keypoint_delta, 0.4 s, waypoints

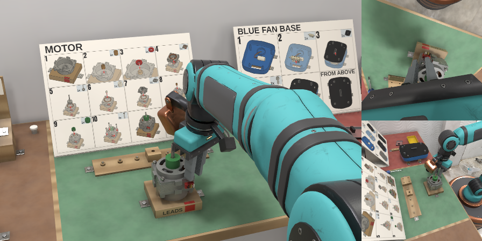R 40 557 769, -9 99 8, -68 0 -74, 18. Camera 655, 1 49 87, 100 -2 0

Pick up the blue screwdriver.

R503484504500501500499501501
